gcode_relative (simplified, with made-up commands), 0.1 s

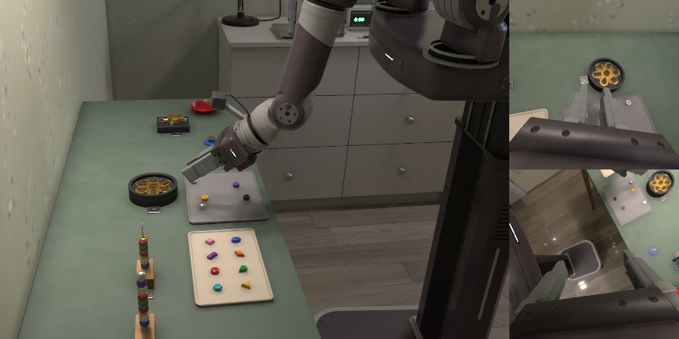R 280 -46 290, 6 43 -90, 98 -21 -4, 94. L 535 206 86, 76 -19 -62, -24 -97 0, 23. Base. Camera 504 1166 582, -8 -89 -46, -100 7 3

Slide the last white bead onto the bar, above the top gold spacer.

T2 G91 G1 X-2.1 Y-21.3 Z-4.0 A-0.2 B-0.2 C-1.7 S23.4
